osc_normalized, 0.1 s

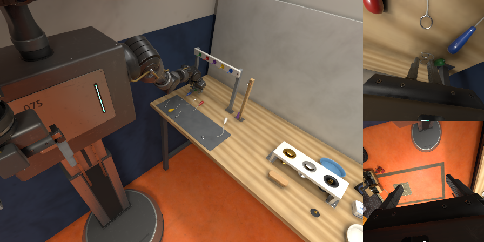R 292 -120 558, 0 0 -100, 0 100 0, 110. L -153 867 25, -7 46 -88, -99 -16 -1, 23. Base. Camera 585 -63 883, -49 50 -71, 69 72 3

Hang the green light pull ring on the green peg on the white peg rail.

[0.000, 0.000, 0.000, 0.000, 0.000, 0.000, -1.00, -0.001, 0.001, -0.015, 0.000, 0.000, 0.000, 0.59, 0.000, 0.000, 0.000]
